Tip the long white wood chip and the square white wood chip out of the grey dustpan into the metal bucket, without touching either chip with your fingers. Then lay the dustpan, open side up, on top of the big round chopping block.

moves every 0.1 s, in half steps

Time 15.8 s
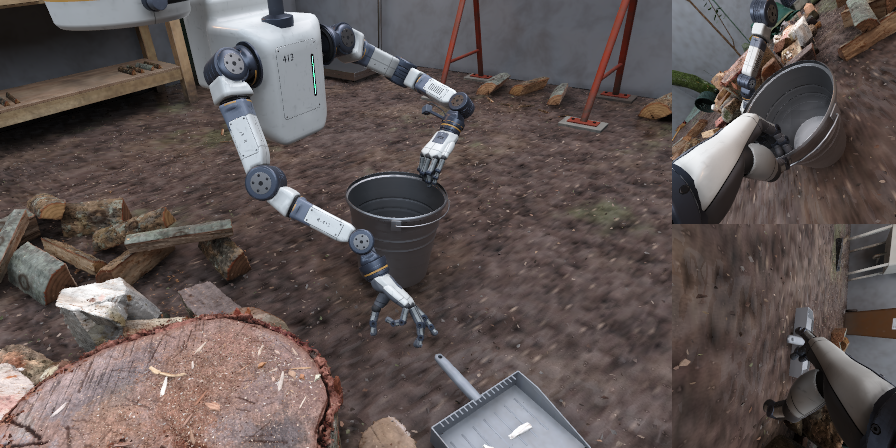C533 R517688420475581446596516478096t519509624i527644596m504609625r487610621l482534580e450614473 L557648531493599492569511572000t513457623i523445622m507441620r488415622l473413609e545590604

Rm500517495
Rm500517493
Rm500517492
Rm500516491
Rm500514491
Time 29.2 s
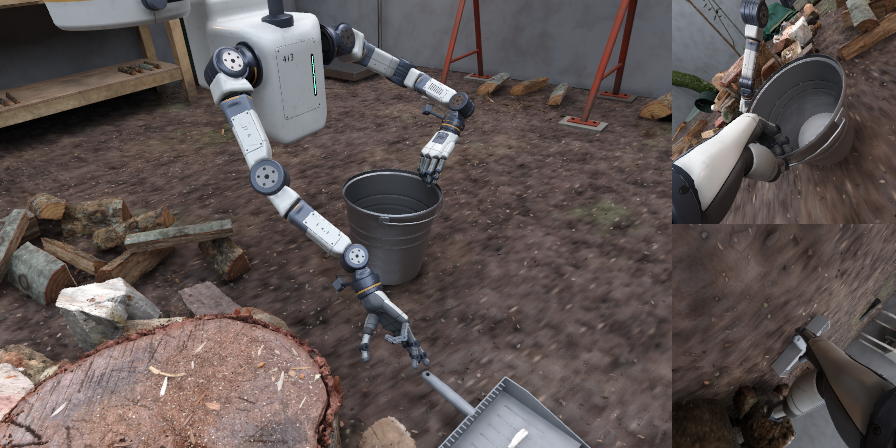C533 R512684399482543411585552508096t519509624i527644596m505653602r487610621l482534580e454609467 L557648531492599491569511572000t511457622i523445622m507440621r488415622l473413609e545590604

R520510498
R509508497e537488507
hold
hold
R497502497
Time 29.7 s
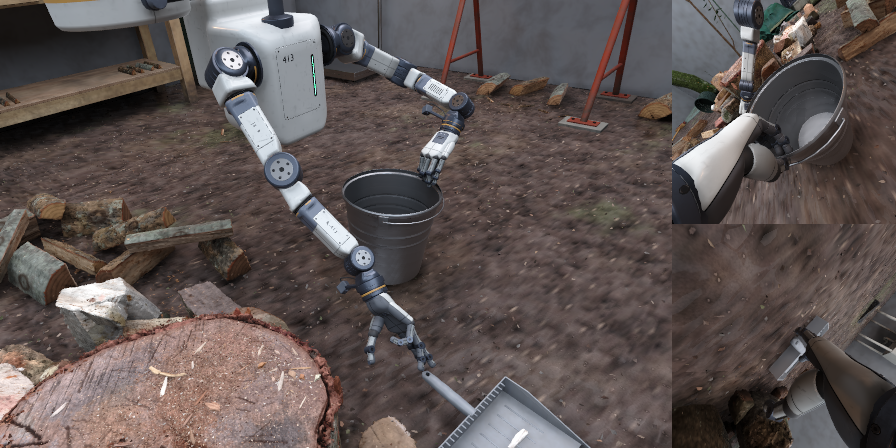C533 R514685399483543411585552509096t519509624i527644596m505653602r487610621l482534580e462606469 L557648531492599491569511572000t511457622i523445622m507440621r488415622l473413609e545590604

R493502496
R494502497500502500500
R492502497
R494500497501502501500
R492504497
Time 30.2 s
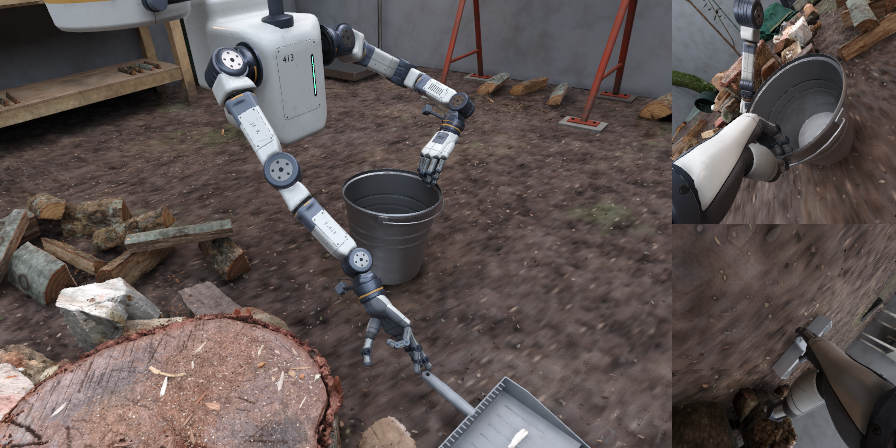C533 R512686398481543412585552508096t519509624i527644596m505653602r487610621l482534580e462606468 L557648531492599491569511572000t511457622i523445622m507440621r488415622l473413609e545590604

R492502497500502500500
R492502497m499500500
R492502497
Rm500499502
Rm502498503
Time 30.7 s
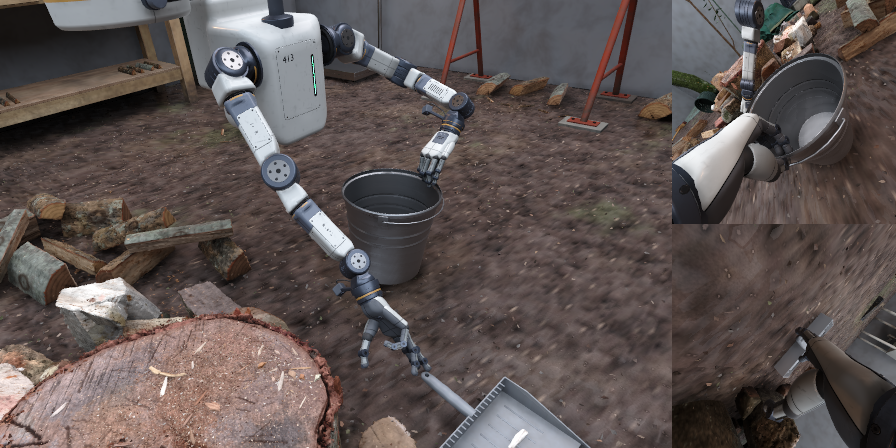C533 R510686397481543412585552507096t519509624i527644596m503655601r487610621l482534580e461607468 L557648531492599491569511572000t511457622i523445622m507440621r488415622l473413609e545590604

Rm503496504
R503500500m504495504
R506498500m504497502
R508494500499500501500m504498501
R506494497m501502498
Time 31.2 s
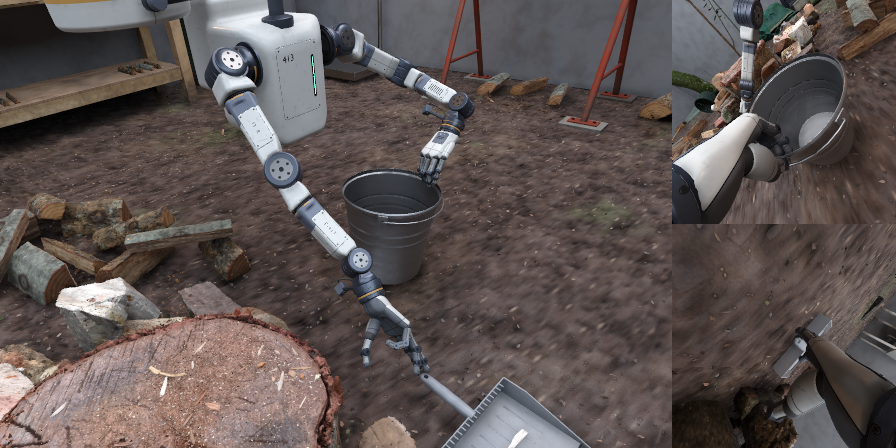C533 R511685397481543412585552507096t519509624i527644596m508650605r487610621l482534580e462606468 L557648531492599492569511572000t511457622i523445622m507440621r488415622l473413609e545590604

R503496497m498503498
R499500499499502501500m497503498
R494502500m497501499
R497502500
R494504500
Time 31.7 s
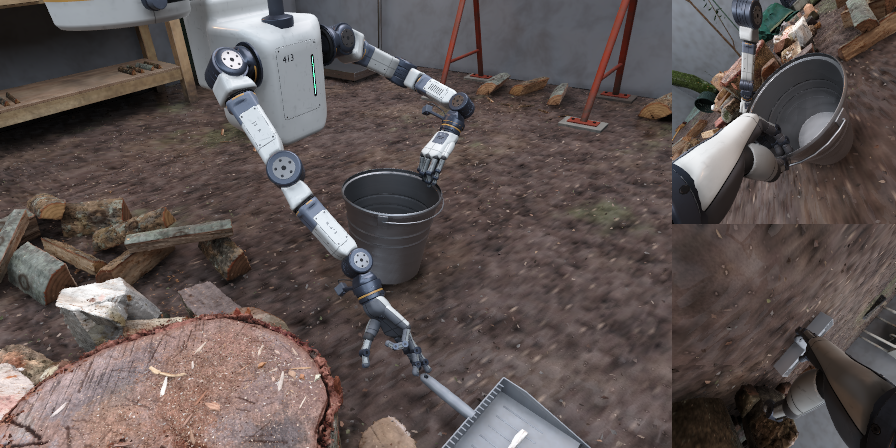C533 R511686397480542412585553506096t519509624i527644596m504653602r487610621l482534580e463605469 L557648531492599491569511572000t511457622i523445622m507440621r488415622l473413609e545590604

R497502500
R493502498501502501500
R493502498
R492502497m501499501
R489502497500502500500m501497504
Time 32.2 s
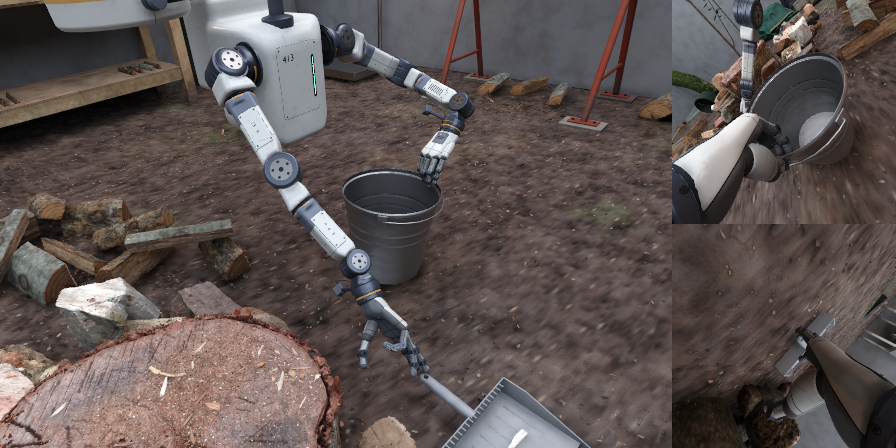C533 R509686396479543412585553506096t519509624i527644596m504654601r487610621l482534580e462606468 L557648531492599492569511572000t511457622i523445622m507440621r488415622l473413609e545590604

R486502497500504500500m502495506
R486502494m502495506
R486500494501504501500m503496505
R487498495m501499502
R490500495499502501500m499502498
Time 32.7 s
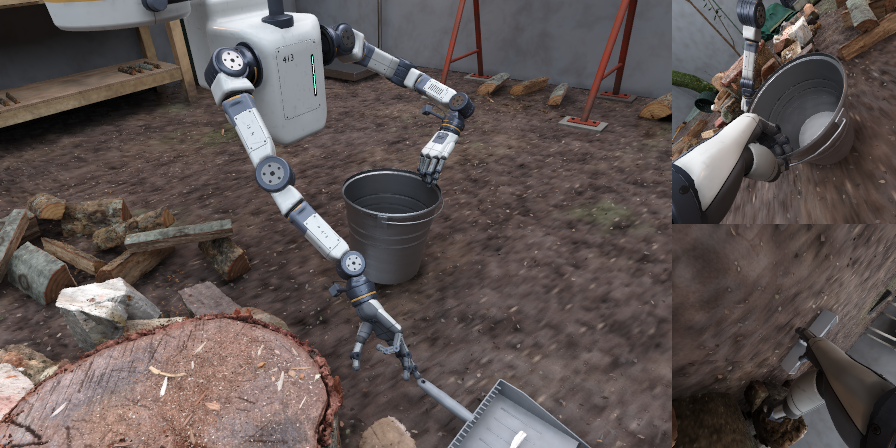C533 R505686395477543413584553504096t519509624i527644596m507650606r487610621l482534580e457607467 L557648531492599492569511572000t511457622i523445622m507440621r488415622l473413609e545590604

R494500497m498503496
Rm498504495
Rm499505493
hold
R500498500m500505494
